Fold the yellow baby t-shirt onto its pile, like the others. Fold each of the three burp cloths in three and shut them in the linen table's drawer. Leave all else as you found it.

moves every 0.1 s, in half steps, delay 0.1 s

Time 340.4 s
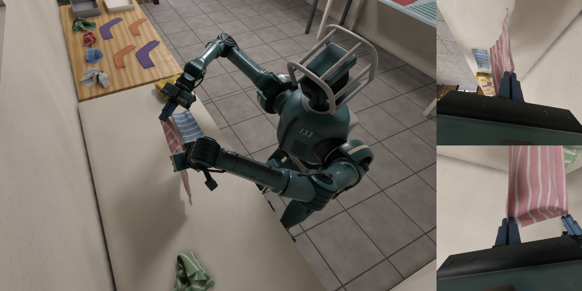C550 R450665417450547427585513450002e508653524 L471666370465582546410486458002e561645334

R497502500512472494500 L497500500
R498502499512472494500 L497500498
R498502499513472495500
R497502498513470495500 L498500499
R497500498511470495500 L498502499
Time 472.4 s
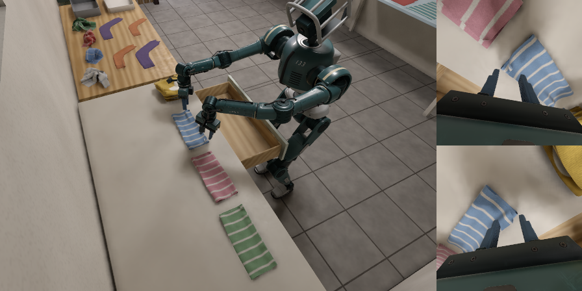C550 R458742521498599487512513598042e510707580 L486743467488599507417486553043e566682447

R500518500 L500518500
R500516500 L500518500
R500514500 L500516500
R500514500 L499512502
R500512500 L500510500
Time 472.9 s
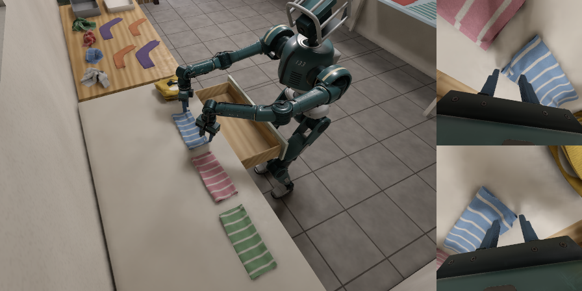C550 R458746521498599487512513598042e511709581 L486747467488599507417486553043e566684447

L500506500
R500502500
hold
hold
R499504502 L500504500
R500510503 L500510500
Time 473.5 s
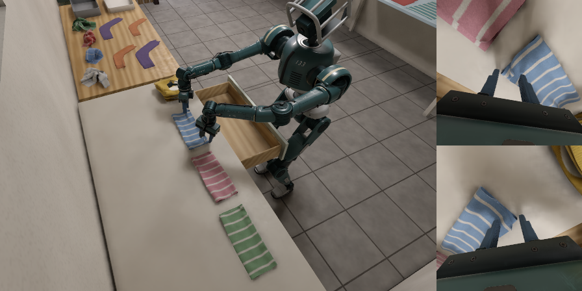C550 R457748521498599487512513598042e511709581 L486749467488599507417486553043e565685447

R502516504 L500516500
R500516503 L500516500
R500512503 L500514500
R499510502 L500510500
R500508500 L500508500
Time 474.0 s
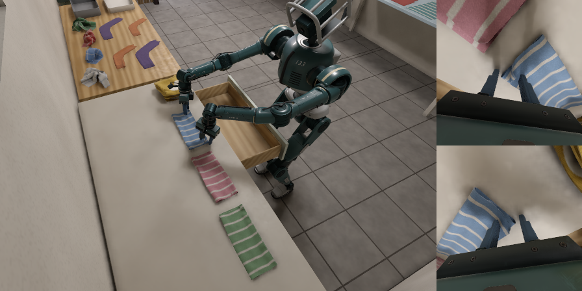C550 R458752522498599487512513598042e511711582 L486752467488599507417486554043e565687448

R501506498 L500506500
R501508498 L500506500
L500506500
L498508499
hold
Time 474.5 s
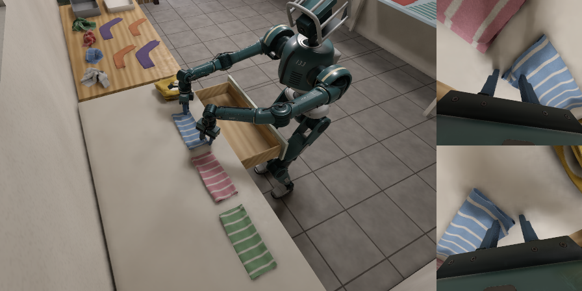C550 R457752522498599487512513598042e511711582 L486753467488599507417486554043e565688448

R501508498498500499494 L498510499500500500493
R501510496 L497508500
R500508493498500499491 L496508502502500501487
R501508488 L492508504
R500508490497500500493 L492506504502500501494
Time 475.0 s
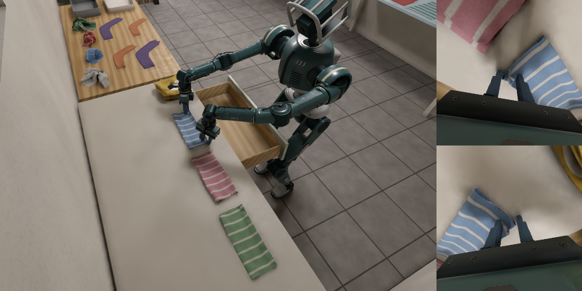C550 R458752523498599488512513598031e511711581 L486754467489599507417487554031e565688449

R500508490 L492506504
R499506492498500499494 L493506503502500501494
R500508490 L493506503
R499506494498500499493 L495506504500500500493
R499508494 L493508503
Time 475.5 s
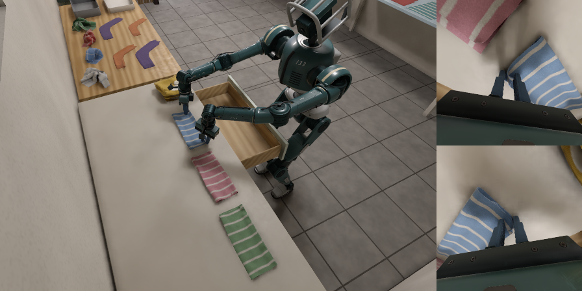C550 R458752521498599486512514598016e511711580 L485754468488599507417486553015e564688450

R498508496500500500495 L496506502500500500496
L496506502
R498510499 L496508502
R500510497 L496508502
L497508500501500498495
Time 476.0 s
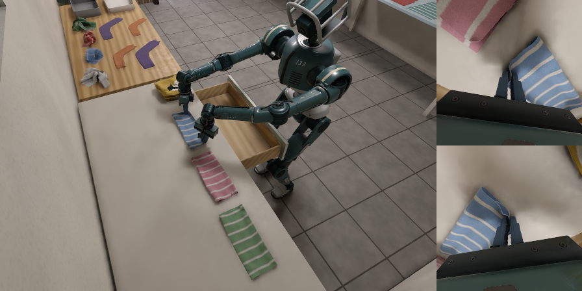C550 R457752519498599486511515598008e511710579 L484754468488599507417486553008e564689451

R498508499
L500508500
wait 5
R500510500
hold
hold
R498506499 L501504498500500500500
R498502499500500500500 L501500498
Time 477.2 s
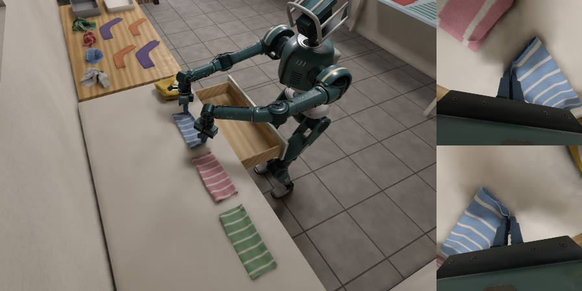C550 R457752519498599486511515598007e511710579 L483754469488599508417485553004e563689452

R497498500498500499500 L500494497502500501500
R499492502496500499495 L500490497
R497488500 L498486499502500504500
R497488500497500500500 L498486499
R497488500497500500500 L500488497502500504500
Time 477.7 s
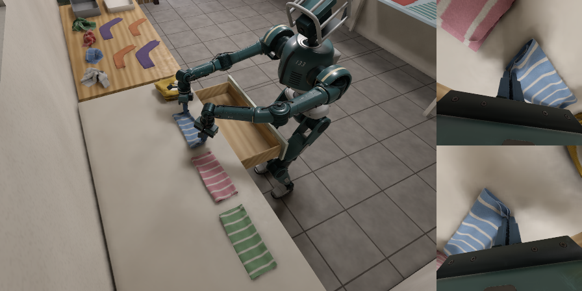C550 R457750519498599483511517598004e511710580 L483751468485599509417483553004e564688450

R499490502497500500500 L500490497
L500494497
hold
hold
hold
R498492499497500500500 L498492499502500501500
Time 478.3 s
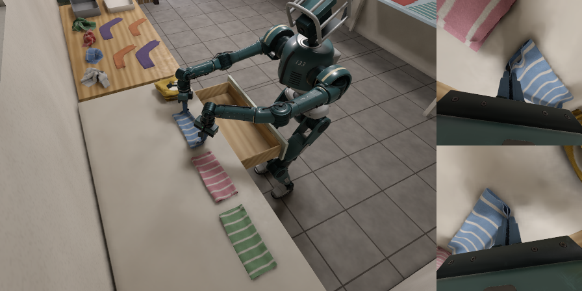C550 R457749519498598482511518598004e511709581 L483750468484598510417481553004e565687448

R497484498 L497482498502500504500
R497478498494500501500 L497476498502500504500
R497476498494500501500 L497476500502502504500
R497474498494500501500 L497474500504502505500
R498472499493500500500 L498472499504500505500
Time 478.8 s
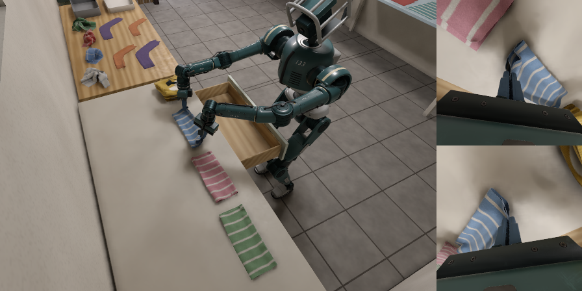C550 R456744519498597478511522597004e510708581 L482745468481597512418478553003e566686447

R500468500492500501500 L500470500504500505500
R502464501492500501500 L500466503504500508500
R503462502492500501500 L503460502504500508500
R506458502490500500500 L504458501506500509500e516478477
R508458503490500500500e501502513 L506458502507500507500
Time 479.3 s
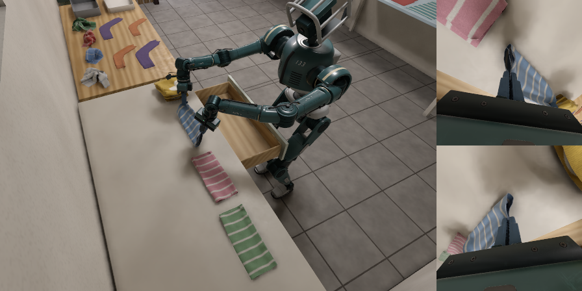C550 R457734519497595470511530595004e509707585 L482735468475595516420470552003e569682442

R509460504489500502500 L506458502506500509500
R511468505489500502500 L506464502506500509500
R513470506490500500500 L508468503506500509500
R514480508491500499500 L511478505504500508500
R517488510493500500500 L513486506504500505500
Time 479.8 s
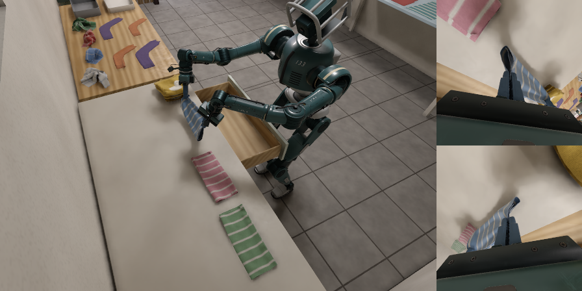C550 R460725520496592461511539591004e509707589 L484726469467592521423461550003e574679436

R521492515494500501500 L518492513504500505500
R527492521 L526494518
R534494524497500500500 L534496524502500501500e521492481
R539496528497500500500 L538494527502500501500e524488480
R541496532496500499500 L542496530502500504500
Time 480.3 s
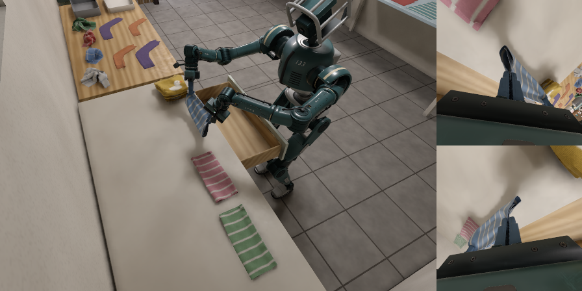C550 R467723525495590457510543590004e511711597 L491723474464590523424457549003e579678431

R541496532496500499500e514512549 L546496532
R542496530e512500555 L544496531503500502500
R542498527497500500500 L544498528
R540500523 L541502524502502501500
R535500520497500500500 L537502521500502503500
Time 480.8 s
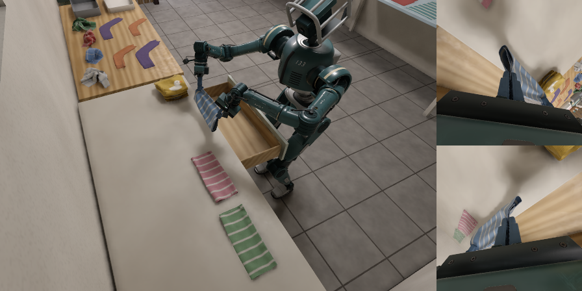C550 R479722533494589454511546588004e515714610 L503723482462589525425454548003e585676426

R533508519498500499500 L534508517
R534516517 L536518515
R533528516 L534528514
R533534516 L531534515
R528538515 L528538515
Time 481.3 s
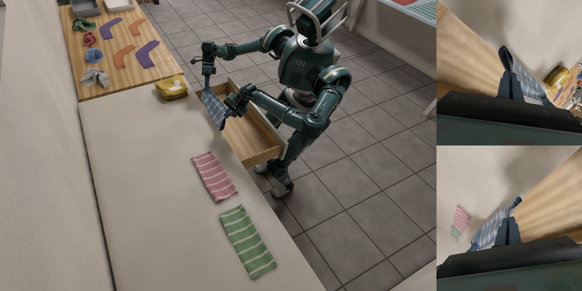C550 R488727538495588454511547588004e520718619 L512727486461588525426453548003e590678422

R525540513 L527542514
R519542511 L520542509e505512496
R514540508 L514540505
R508538503 L508538503
R502536501 L504536501
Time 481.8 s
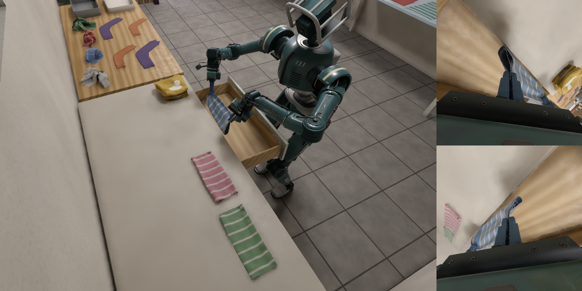C550 R494737540495588454511547588004e526722626 L518738489461588526426453548003e591682421

R500536500 L500534500
R499534502 L498534499
R499534502 L498534499
R500534500 L498534499
R498534499 L498532499
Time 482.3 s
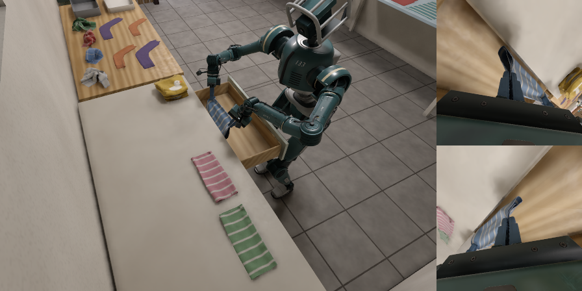C550 R494747540495588454511547588004e529725628 L518747489461588526426453548003e591687422

R498532499 L498530499
R497530500e513514499 L498530499
R497528500 L498530499
R498528499 L497530498
R498528499 L497526498
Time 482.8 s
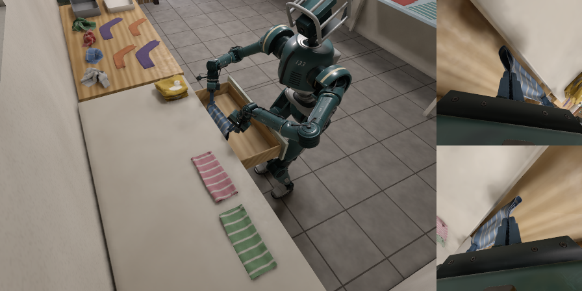C550 R493755540495588453511547588004e532728628 L517756489461588525426453548003e590691422

R496526499 L497524498
R496522499 L497520498
L498512499
L500504500
R500500500
